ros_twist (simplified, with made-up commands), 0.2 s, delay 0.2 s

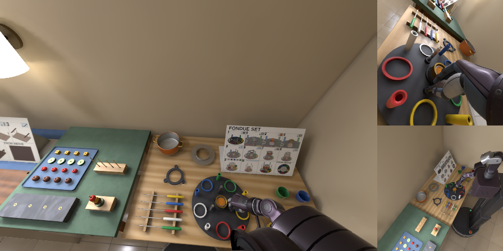R 215 -280 68, 1 0 -100, 77 64 1, 10, tips 12 27 104, 21 47 105, 6 52 106, -8 36 47, -18 35 43. Base. Head -17 47. Camera 124 -26 823, 65 -20 -73, -29 -96 0

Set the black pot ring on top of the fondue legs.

twist: {linear: {x: 0.000, y: 0.000, z: 0.000}, angular: {x: 0.00, y: 0.00, z: 0.00}}
gripper: {position: 0.029}
thumb: {thumb_x: 0.000, thumb_y: 0.010, thumb_z: 0.004}
index: {index_x: -0.005, index_y: -0.008, index_z: 0.003}
middle: {middle_x: -0.005, middle_y: -0.005, middle_z: 0.001}
ring: {ring_x: 0.000, ring_y: 0.000, ring_z: 0.000}
little: {little_x: 0.002, little_y: 0.000, little_z: 0.011}
cmd_vel: {linear: {x: 0.000, y: 0.000}, angular: {z: 0.00}}
head: {pan: 0.00, tilt: 0.00}
